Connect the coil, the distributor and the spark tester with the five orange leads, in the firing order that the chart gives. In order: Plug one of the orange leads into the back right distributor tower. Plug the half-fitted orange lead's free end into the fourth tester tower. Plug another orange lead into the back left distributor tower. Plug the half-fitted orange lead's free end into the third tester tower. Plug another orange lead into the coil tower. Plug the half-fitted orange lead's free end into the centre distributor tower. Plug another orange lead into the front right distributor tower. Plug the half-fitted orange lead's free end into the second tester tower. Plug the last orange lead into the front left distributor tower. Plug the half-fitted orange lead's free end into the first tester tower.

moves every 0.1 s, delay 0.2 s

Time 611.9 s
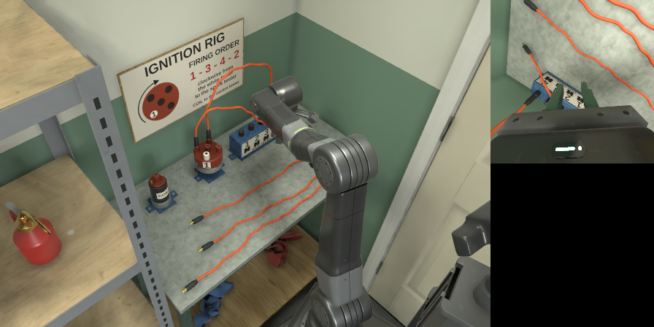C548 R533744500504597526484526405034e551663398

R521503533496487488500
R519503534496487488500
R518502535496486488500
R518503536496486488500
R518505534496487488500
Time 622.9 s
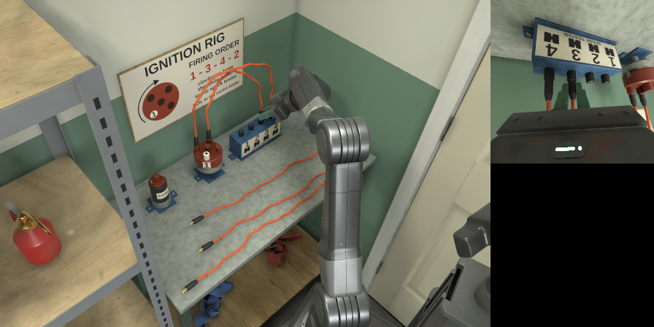C548 R515747525433568529459499409014e556672421

hold
hold
R500499500501500500512
R500500500
hold
R501500499
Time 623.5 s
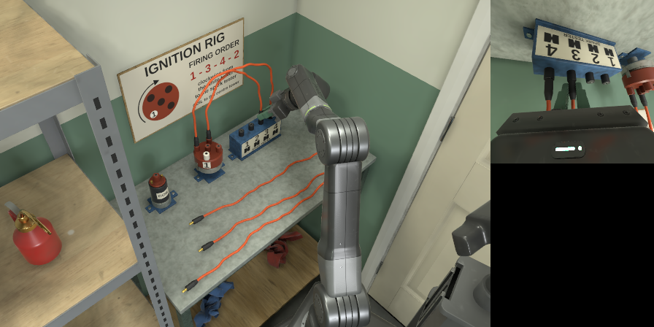C548 R515747525434570528459499409014e555672421

R507498497499501500500
R514494492498503500500
R523490484495505499500
R528489477492507498508
R520491470489509498500
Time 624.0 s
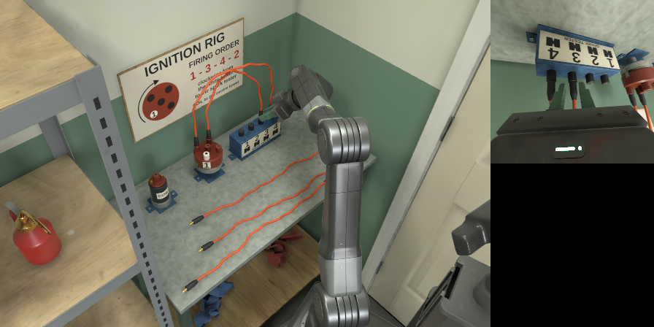C548 R519746523435571528457496410026e558670417

R507496464487510498500
R495500462487511497500
R488502462486511497500
R485503462486511498500
R484503462486511498500
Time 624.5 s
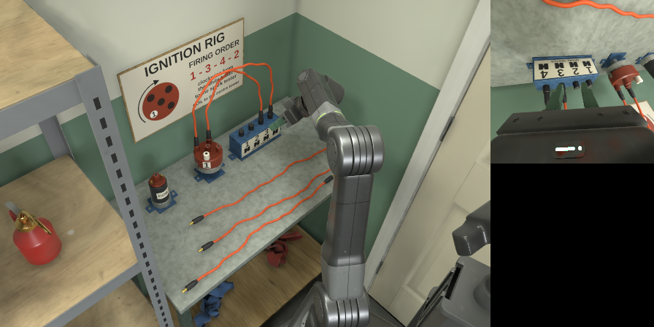C548 R525744505443579523440479423034e558664402

R484503461486511497500
R484503461486511497500
R484502461486511498500
R484502461486511498500
R485503462487511498500
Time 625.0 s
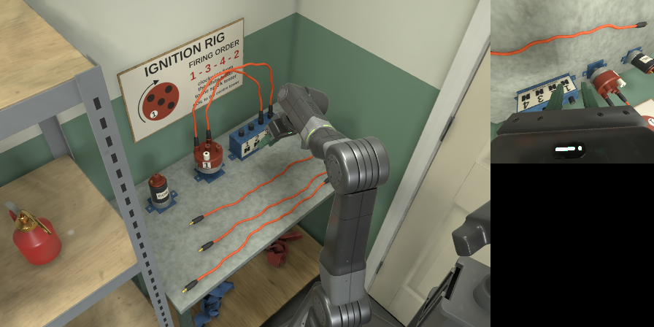C548 R516746484451586512424464445034e557661389

R484503462487511498500
R484502461486511498500
R484502461486511498500
R484502462486511498500
R484502461486511498500
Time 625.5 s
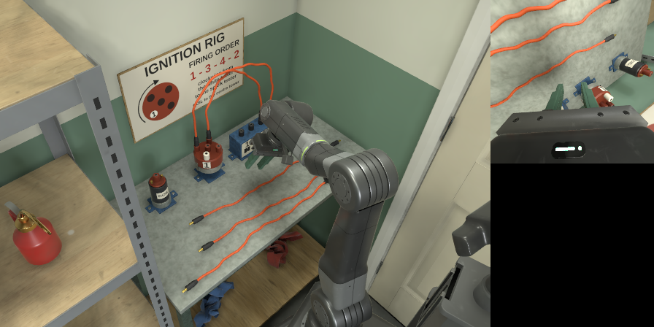C548 R507747463455589500414457474034e558659379

R484502461486511498500
R484502461486511498500
R484502462486511498500
R484501462486511498500
R484502462486511498500
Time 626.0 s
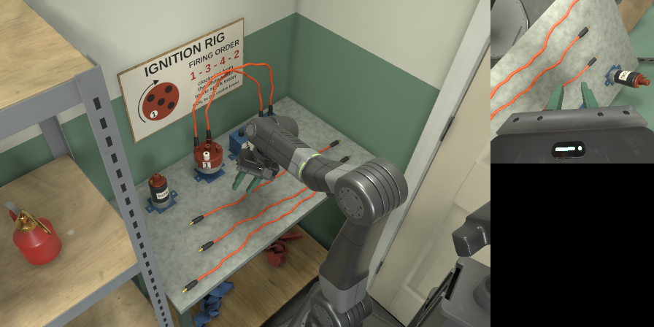C548 R498749442458589486409458505034e560658373

R484502462486512498500
R483501462486512498500
R483501462486511498500
R483501462486511498500
R483501462486511498500
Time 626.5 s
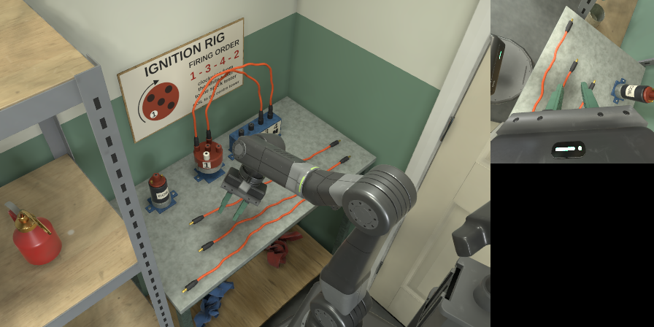C548 R489750423457586473412466533034e563658369

R483501462486511498500
R484502463486511499500
R484504464486511499500
R484507467487511498500
R485515474488511498500
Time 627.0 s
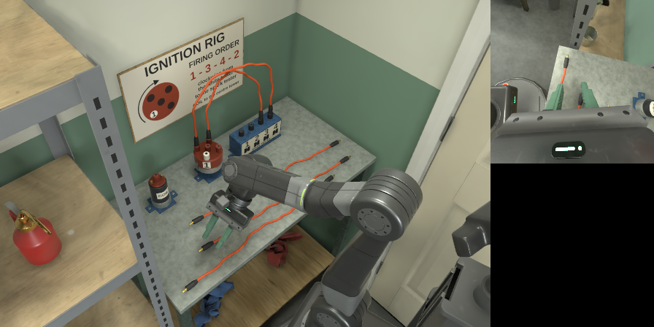C548 R479751400452578460422483560034e565658367

R488522482489509499500
R491522490492507499500
R494516495495504500500
R498509498497502500500
hold
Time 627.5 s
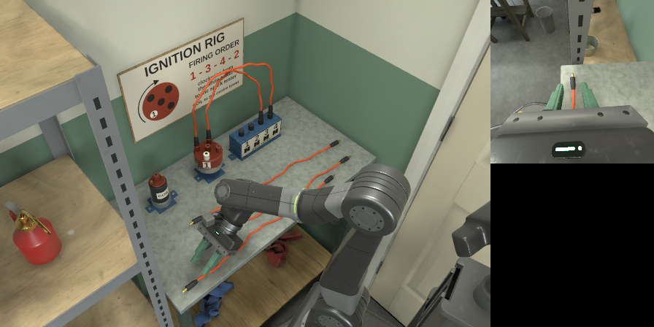C548 R472760389448572454433499574034e559658371

hold
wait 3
R500500501
hold
hold
hold
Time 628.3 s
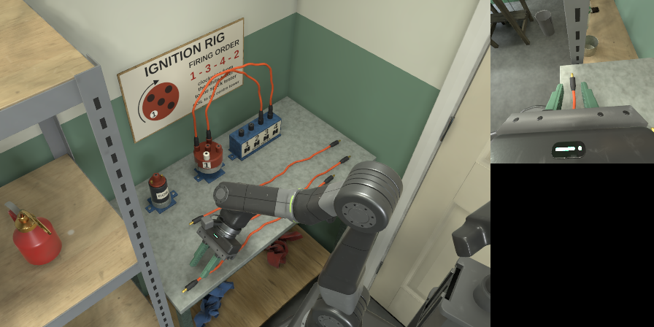C548 R472762389447571453434500575034e558658372

R496506496500499500494
R491512492
R489514490
R490514491500499500500
R493514494
R496514496
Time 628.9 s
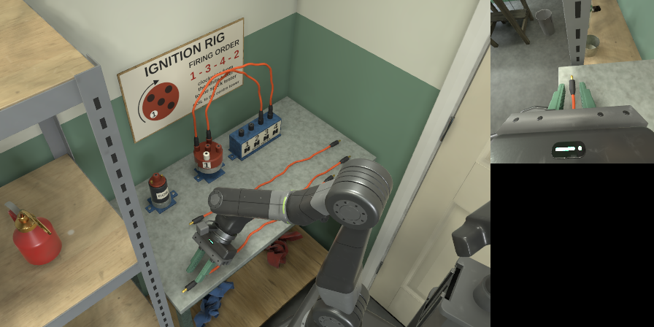C548 R468767385448571453433500574028e552659374

R498513497
R499511499
R500506500
hold
hold
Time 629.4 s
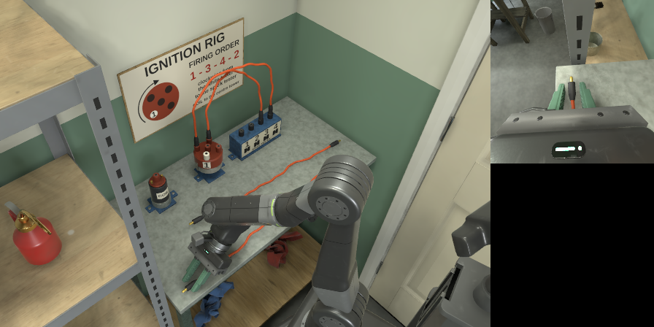C548 R466774384448571452432500574028e546660377

R501501500500500500472
hold
hold
hold
hold
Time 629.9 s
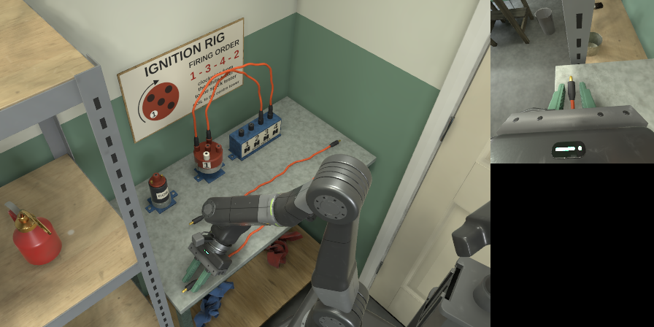C548 R466774384448570452432500574028e546660377

R501501499
hold
hold
R501493499502499499500
R501484500505497499500
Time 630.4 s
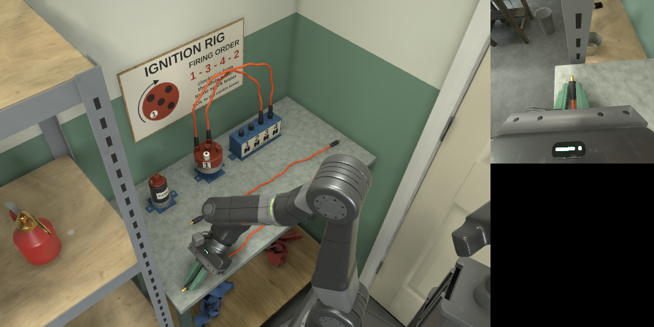C548 R466774384447570452433500574014e546660377

R502476502508495499500
R502471504511492498500
R502469507514491497500
R502469508515491497500
R502469508515490498500
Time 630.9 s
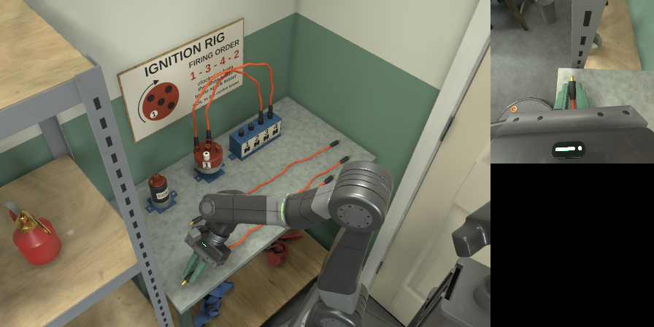C548 R467761386455580460424490565014e558658371

R502470508515490498500
R501471510515490498500
R500473512515490497500
R499476514515490497500
R497478516515490498500
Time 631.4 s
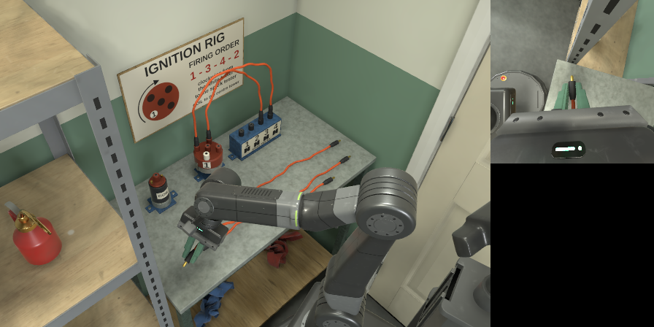C548 R467745391466591477413478544014e566658367

R495481518515490498500
R493484520515490497500
R491487523516490497500
R490490525516490498500
R488493528515491498500
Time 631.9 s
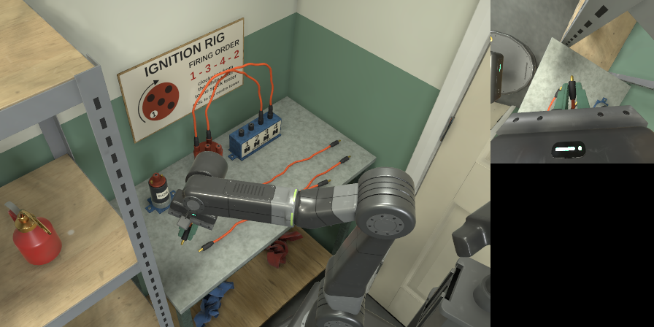C548 R464734402473596499405474519014e564658368

R487495530515491498500
R486496531516490498500
R485497531516490498500
R485497532515490497500
R485497532515490497500
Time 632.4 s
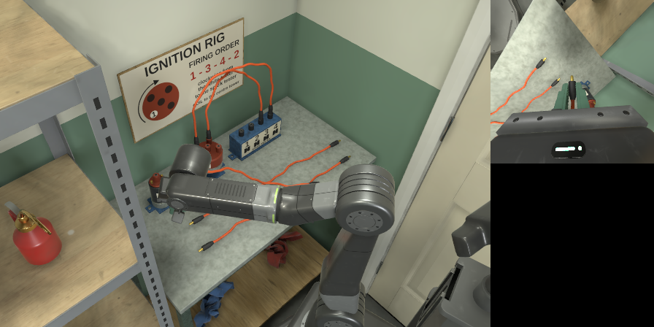C548 R457732418475594522403476494014e554659370

R485497532516490498500
R485497531516490498500
R485497531516490498500
R484497531515490498500
R485499530514491498500
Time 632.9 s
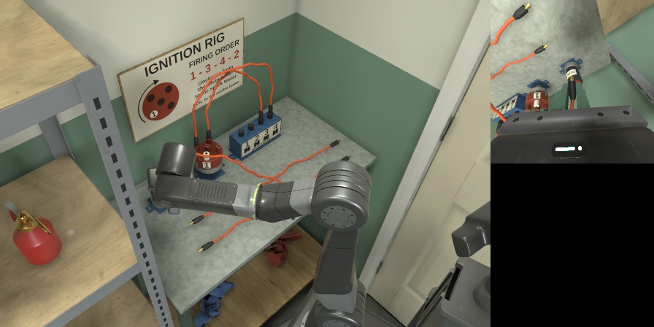C548 R448730436474586543406487469014e545660373

R486502529514492498500
R487506526512492499500
R489509523510493499500
R492508518508495499500
R494506512506497500500
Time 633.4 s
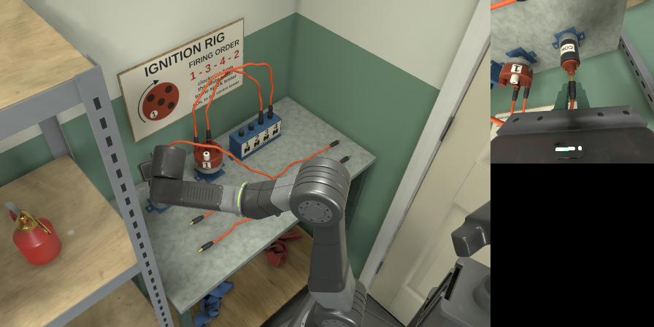C548 R440732452469576558412499453014e536662378

R498503506503498500500
hold
R501499500
hold
hold
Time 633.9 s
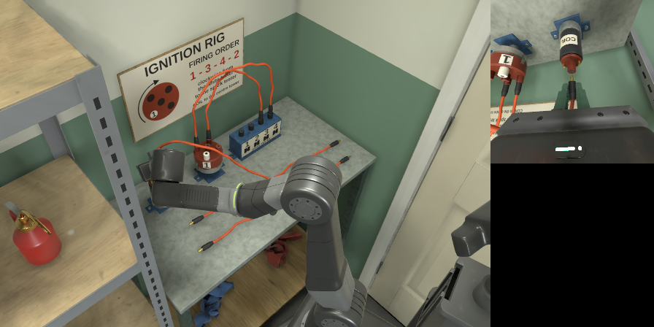C548 R438734455467572561413502450014e534663379

hold
hold
hold
hold
hold
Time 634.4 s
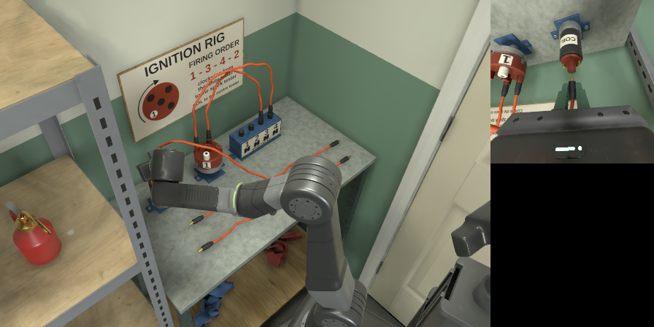C548 R438734455467573560413502450014e534663379

hold
hold
hold
R501503500501500500500
R501507501502500501500
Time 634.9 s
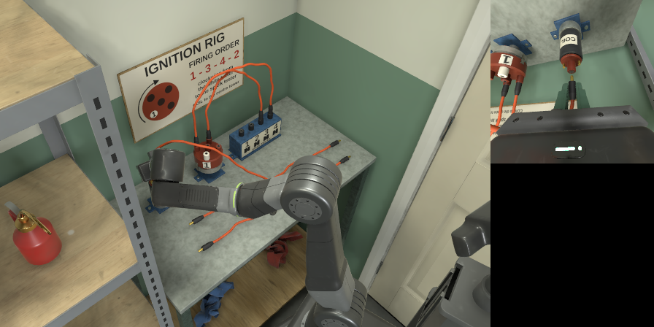C548 R438734455467573560413502450014e534663379

R500508501
R501507500
R501507500
R501508500
R501510500
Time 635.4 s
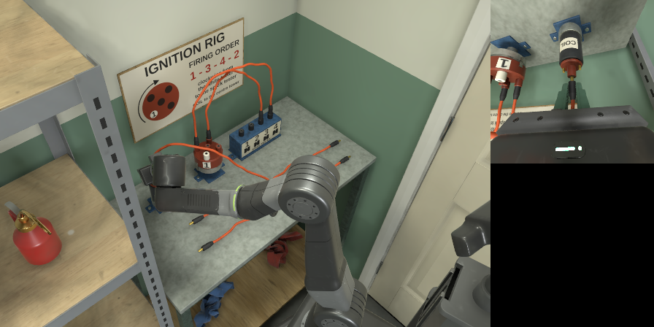C548 R438738455466571562413502450014e533663379

R501510500
R501512500
R501513501
R501510501
R501509501
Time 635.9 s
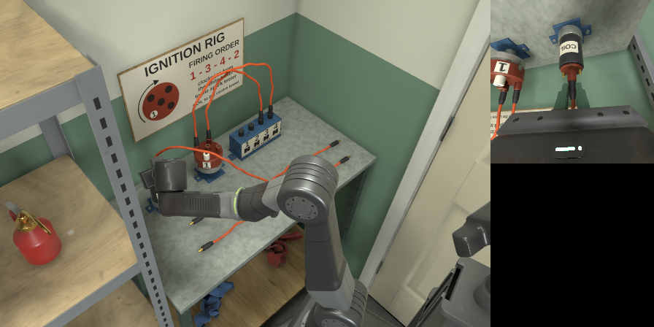C548 R438740455465570563413502450014e532664380

R501503500
R501498500
R501496500
hold
hold
